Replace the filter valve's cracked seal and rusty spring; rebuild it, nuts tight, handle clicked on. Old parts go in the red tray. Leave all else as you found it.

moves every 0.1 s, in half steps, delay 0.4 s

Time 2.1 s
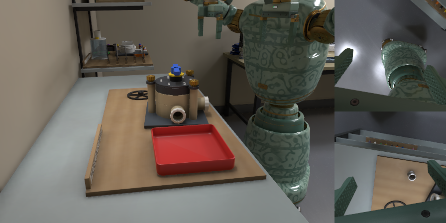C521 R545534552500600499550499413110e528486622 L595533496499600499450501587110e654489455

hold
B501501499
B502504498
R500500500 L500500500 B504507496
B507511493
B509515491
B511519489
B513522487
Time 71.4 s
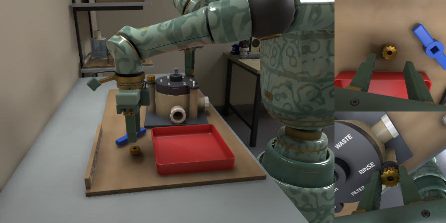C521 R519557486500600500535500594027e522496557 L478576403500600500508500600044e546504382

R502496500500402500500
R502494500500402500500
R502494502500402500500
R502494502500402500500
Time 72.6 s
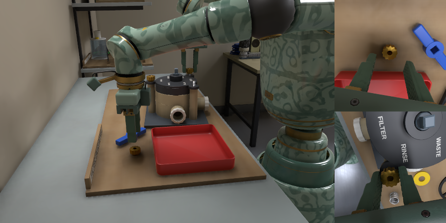C521 R519556485500600500403500476027e524485555 L478576403500600500508500600044e546504382

hold
hold
hold
hold
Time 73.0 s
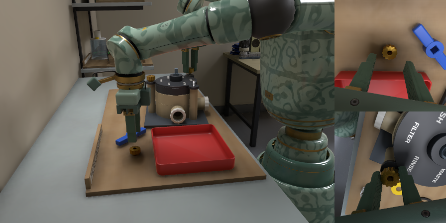C521 R519555485500600500423500436027e525483555 L478576403500600500508500600044e546504382

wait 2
R502484500
R498470502500502500500
R483460507500512500500
R463458509500524500500
R434472516500542500500
R410492523500558500500
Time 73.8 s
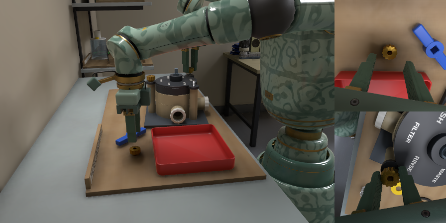C521 R519553485500600500423500437027e525482556 L478576403500600500508500600044e546504382

R399504527500566502500
R399506527500566502500
R408508523500560502500
R418516522500552502500
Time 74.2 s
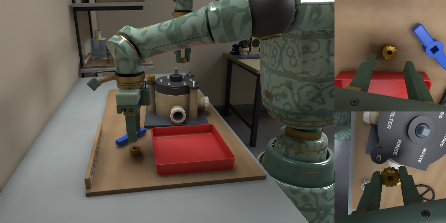C521 R511546488500600500412500452027e526480557 L479576403500600500508500600044e546504382

R428538518500546502500
R436564515500542502500
R443582514500538502500
R447592514500536502500
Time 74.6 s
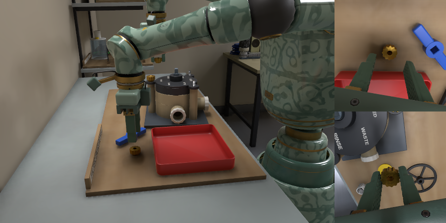C521 R487548494501600500400501503027e524484554 L478576403500600500508500600044e546504382

R451596511500532502500
R459596510500526502500
R475586506500516502500
R490572501
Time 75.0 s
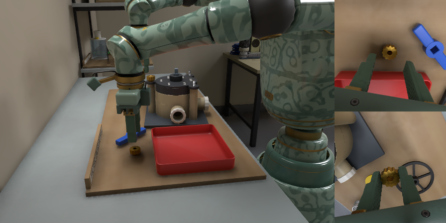C521 R473563498501600500406501534027e521496548 L478576403500600500508500600044e546504382

R500552498
R502532498500500502500
R502514500
hold
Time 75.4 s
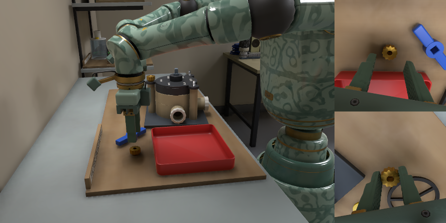C521 R466580500501600500413501549027e520507543 L478576403500600500508500600044e546504382

hold
R502500500500500500517 L501492508500516500500
L503484518500536500500
L505474532498560500500e495484509
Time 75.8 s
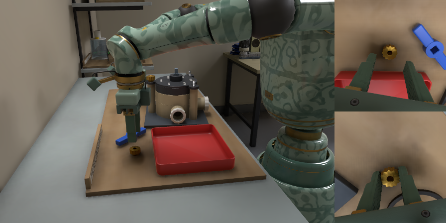C521 R465588500500600500413500549027e521512541 L478576403500600500508500600044e546504382

R502496500 L506466544500580502500
R500486500 L507462549500590502500
R500468502500502500500 L507462549500592500500
R509442507500512500500 L507462549500592500500
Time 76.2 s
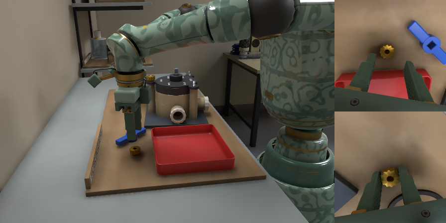C521 R466588500500600500413500549027e521512541 L479575405500600500521500598044e546504383

R521426517500528500500 L507462549500592502500
R535428533500556500500 L507460549500592502500
R551438545500580500500 L507462549500592500500e491490522
R556444553500590500500 L507464549500592500500
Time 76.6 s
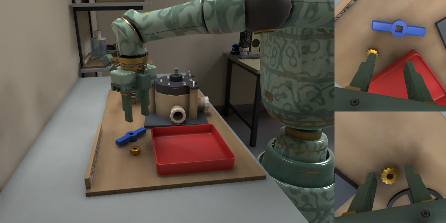C521 R466584500500600500414500550044e520507544 L480566416500600500581500558044e544501386

R558446554500592498500 L507464549500592502500
R560448552500592498500 L509466549502592502500
R560448552502592498500 L507470549502592500500
R558448554502594498500 L507476549500592500500
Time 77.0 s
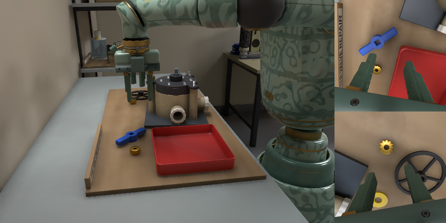C521 R474569507499600500445500584044e523497561 L481558427500600499600500492044e542500390

R558450554500594500500 L507482549500592502500
R558448554500592500500e544480564 L507486548500592502500
R558448552502592498500e545480558 L507490548502592502500
R556450551502588498500e544482550 L507494549502592502500
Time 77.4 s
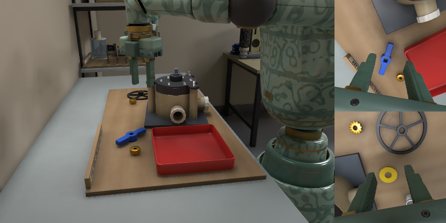C521 R487558518500600500511500599044e530491578 L482551438500600500571500429044e540501396

R551456545500580498500 L507496548500592502500
R537466535500560498500 L507498548500592502500
R525480523502538498500 L507498549502592502500
R511490508502520498500 L507500548502592502500
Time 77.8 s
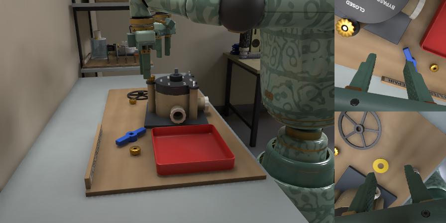C521 R497548528499600500566501575044e538488588 L483549448500600500517500401044e538503401

R504496501 L507498546500588502500
L505498538500570502500
L504498526500548502500
L504500512500524500500
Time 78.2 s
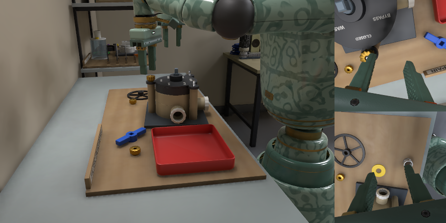C521 R506541536499600500592501538044e545487596 L485548459500600500449500414044e536508409

L503500504500508500500
hold
hold
L500506500
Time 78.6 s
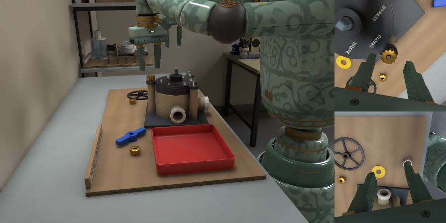C521 R506540536500600500594500535044e545487596 L486548467500600500412500452044e535511417

L500516500
L502528500
L502534500
L500530500
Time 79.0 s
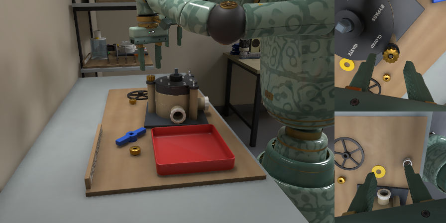C521 R506540536500600500594500535044e545487596 L486548467500600500411500455044e535511417

L500520502
L502510502
L502502500
hold
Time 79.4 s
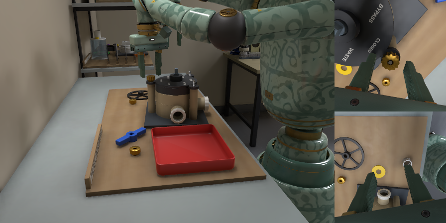C521 R506540536500600500594500535044e545487596 L486555467500600500411500455044e536515417

L502498500500500500460
L502498500500500500460
L502498500500500500473
hold
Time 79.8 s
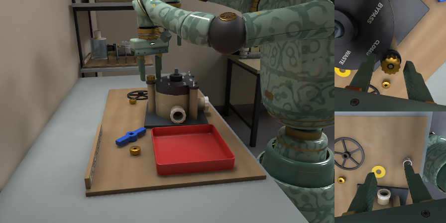C521 R506540536500600500594500535044e545487596 L486557467500600500411500455044e536517417

L502498500500492500500
L502498500500454500500
L502498500500412498500e497476490
L502498500500394498500
L502498500500392498500
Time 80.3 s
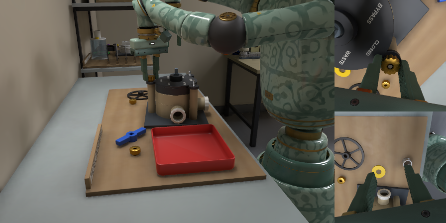C521 R506540536500600500594500535044e545487596 L486557467500600500411500455027e536517417

L502498500499392496500
L502498502499392496500
L502498502500392498500
L502498502500392498500
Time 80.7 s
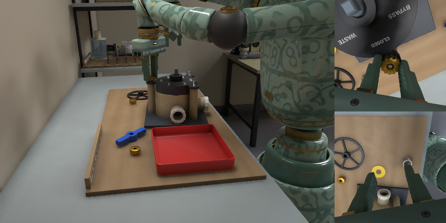C521 R506540536500600500594500535044e545487596 L486557467499600500447500415027e536513415

L502498502499392496500
L502498502499392496500
L502498502498392498500e501468504
L502498502498392498500
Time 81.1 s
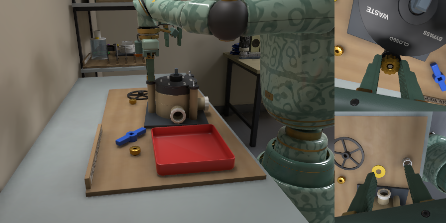C521 R506540536500600500594500535044e545487596 L485557467499600500536500407027e535507414

L502498502499392496500
L502498502499392496500
L502498502499392496500
L502498502499390496500
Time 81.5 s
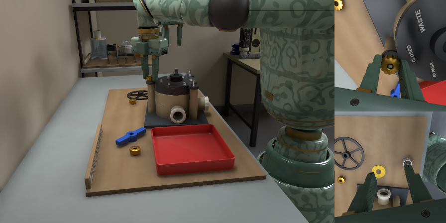C521 R506540536500600500594500535044e545487596 L486557467499600500588501453027e535502414

L502498502499390496500e502466514
L500498502499392496500
L500498502499392496500
L500500502500392498500
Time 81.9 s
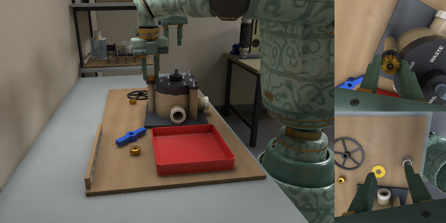C521 R506540536500600500594500535044e545487596 L486557467499600500591501542027e536496415

L500500502500392498500
L500500500500392498500e501490506
L500500500500392498500e500496502
L500500500500392498500e500498500
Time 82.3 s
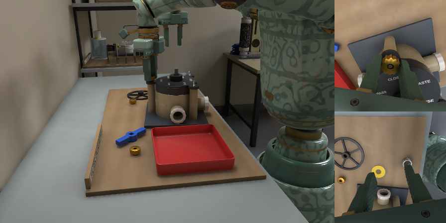C521 R506540536500600500594500535044e545487596 L486557467500600499530501595027e537489418

L500500500498392498500e500500502
L500500500498392498500
L502500500498392498500
L502500500498398498500
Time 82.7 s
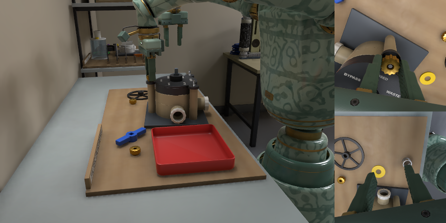C521 R506540536500600500594500535044e545487596 L486556467500600500451500587027e537487418

L502500500498438498500
L502500500500478498500
hold
hold
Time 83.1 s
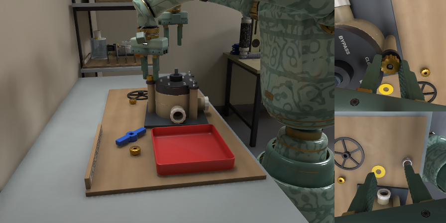C521 R506540536500600500594500535044e545487596 L486556467500600501406499533027e538485419

L502500500500502498511
hold
hold
hold
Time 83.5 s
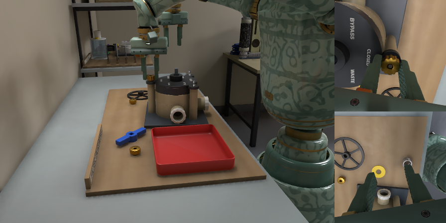C521 R506540536500600500594500535044e545487596 L485556467499600500400499505027e538483420

L500498500500508500500
L500498500500546500500
L502498500500586502500
L502500498502604502500
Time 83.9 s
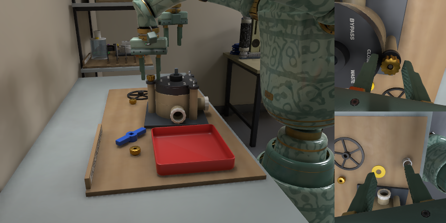C521 R506540536500600500594500535044e545487596 L486557467500600500400500506038e538483420

L502498500502608502500e494522489
L500498500500608502500
L500500500500608502500
L502500500500608502500
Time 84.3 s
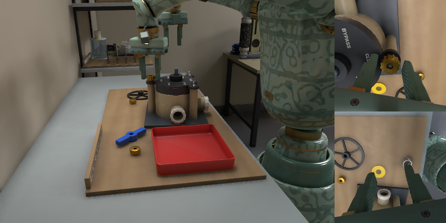C521 R506540536500600500594500535044e545487596 L486556467500600500408500539038e537486419

L502500500500608502500
L502498500500608500500
L500498500502608500500
L500500500502608502500e499522494
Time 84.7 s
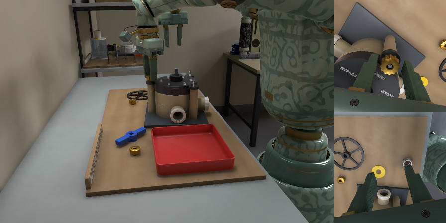C521 R506540536500600500594500535044e545487596 L485556467500600500465500594038e536492417

L502500500500608502500
L502498502500610502500
L500498502502610502500
L500500500502608502500
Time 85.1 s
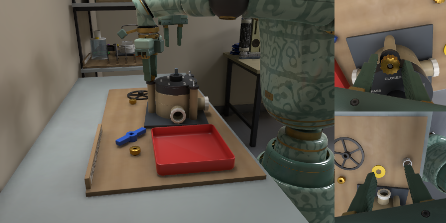C521 R506540536500600500594500535044e545487596 L485556467501600500554500584038e535499415

L502500500500608502500
L502498500501608504500
L502498500500608502500
L500500500500608502500
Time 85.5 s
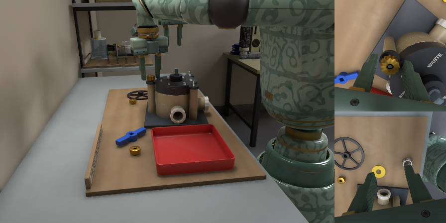C521 R506540536500600500594500535044e545487596 L486556467500600500599500517038e535505415

L500500500502608502500
L502500500502608502500
L502500500500608502500
L502498500500608502500
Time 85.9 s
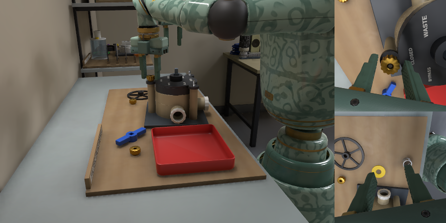C521 R506540536500600500594500535044e545487596 L486556467500600500580500440038e535510415

L500498500500608502500
L500500502502608502500
L502500502502608502500
L502500500503608504500
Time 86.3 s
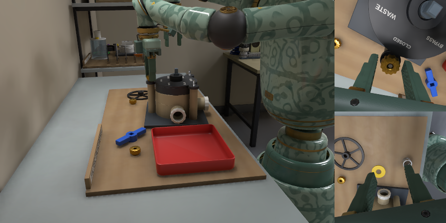C521 R506540536500600500594500535044e545487596 L486556467500600500510500401038e536515417

L500498500500602502500
L502498500500564502500
hold
L500500498500502500500
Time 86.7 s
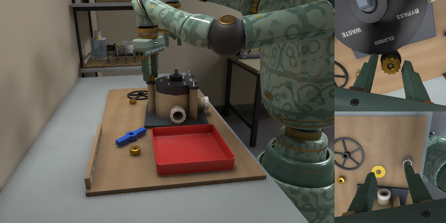C521 R506540536500600500594500535044e545487596 L486556467500600500434500425038e536520419

L500500500
L502498502500500500462
L502498500
hold
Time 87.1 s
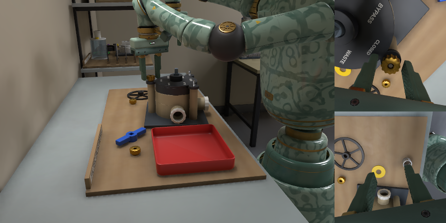C521 R506540536500600500594500535044e545487596 L486556467500600501411500455038e537522420

hold
L502498500500474500500
L502498500500430498500
L502498500498402498500
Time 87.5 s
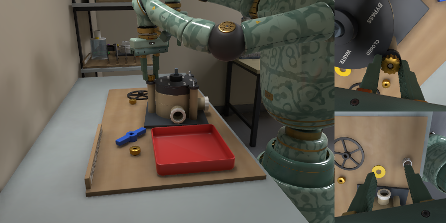C521 R506540536500600500594500535044e545487596 L486556468500600500411500455027e537522420

L502498500498394498500
L502498500500392498500
L502498500499392496500
L502498500499392496500
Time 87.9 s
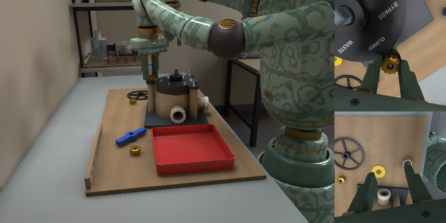C521 R506540536500600500594500535044e545487596 L486556467500600501431500428027e536520419

L502498500500390498500
L502498500500392498500
L502498502499392496500
L502498502497392496500
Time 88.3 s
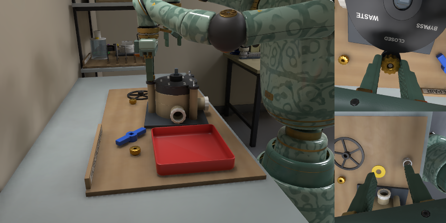C521 R506540536500600500594500535044e545487596 L485556467500600500515500401027e536514416

L502498502497392496500
L502498502498392498500
L502498502500392498500
L502498502499392496500
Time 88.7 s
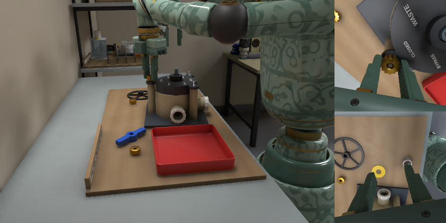C521 R506540536500600500594500535044e545487596 L486556467499600500583501444027e535509415

L500498502499392496500
L500498502499390496500
L500498502499390496500
L500498502500392498500e503468506
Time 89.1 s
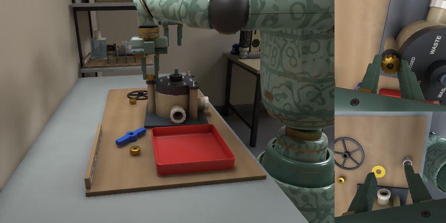C521 R506540536500600500594500535044e545487596 L486556467499600500599501513027e535505414

L500498502500392498500
L500498502500392498500
L500498500500392498500
L500500500500392498500
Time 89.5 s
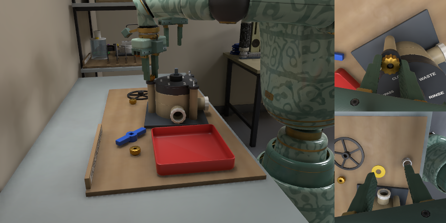C521 R506540536500600500594500535044e545487596 L486556467500600499549501587027e536498415

L500500500500392498500
L500500500498392498500e504470516
L500500500498392498500
L500500500498392498500
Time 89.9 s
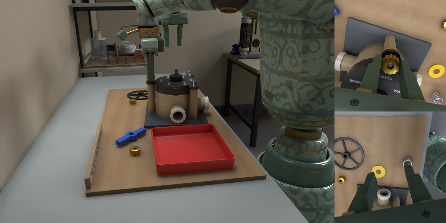C521 R506540536500600500594500535044e545487596 L486556467500600500480500598027e536493416

L500500500497392496500
L500500498499416496500
L502500498500460498500
hold
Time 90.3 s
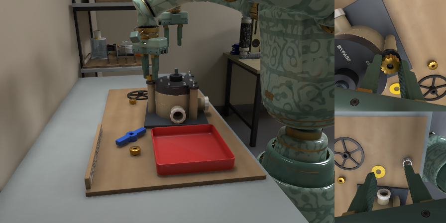C521 R506540536500600500594500535044e545487596 L486556467500600500410499543027e537486419

hold
hold
L502500498498500500511
hold
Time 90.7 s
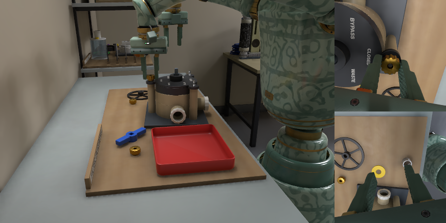C521 R506540536500600500594500535044e545487596 L486556467500600501400500506027e538484420

L502500500500500498500
hold
L500498502500526500500
L500498500500568502500e497510494
L502498500502598502500
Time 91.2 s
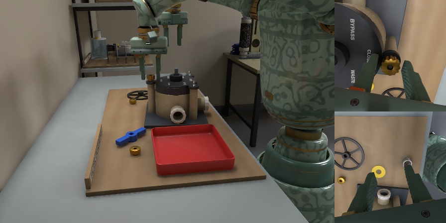C521 R506540536500600500594500535044e545487596 L486556467500600500400500505038e538484420

L502498500502608502500
L500498500500608502500
L502500500500608502500
L502500500500608502500
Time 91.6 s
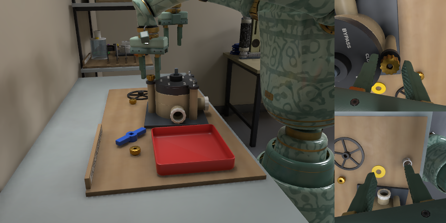C521 R506540536500600500594500535044e545487596 L486556467500600500412500548038e537486419

L502500500500608502500e497522494
L500498500500608502500
L500498500500608502500
L502500500500608500500
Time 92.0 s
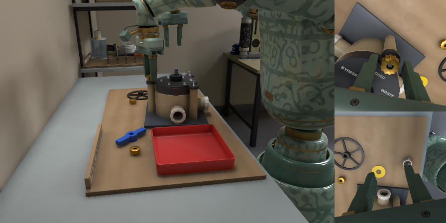C521 R506540536500600500594500535044e545487596 L486556467500600500475500597038e536493416

L502500500502608500500
L500500500502608502500
L500500500500608502500
L502498500500608502500
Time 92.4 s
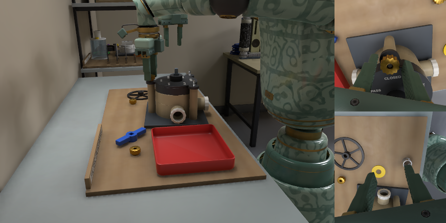C521 R506540536500600500594500535044e545487596 L486556467500600499554500584038e536498415

L502498502502608502500
L500500500502608502500e500518500
L502500500500610502500
L502498500501610504500
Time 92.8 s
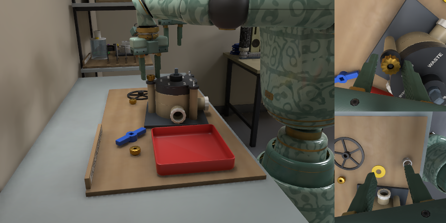C521 R506540536500600500594500535044e545487596 L486556467500600500596500528038e535503415

L502498500500608502500
L500500500500608502500
L500500502502608502500
L500500500502608502500
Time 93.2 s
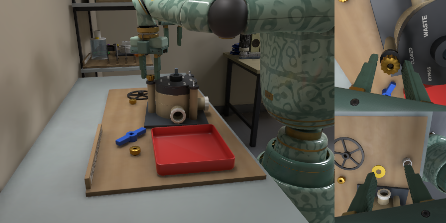C521 R506540536500600500594500535044e545487596 L486556467500600500580500440038e535509415

L502498500500608502500
L502498500500608502500
L502500502502608502500
L500500500502608502500
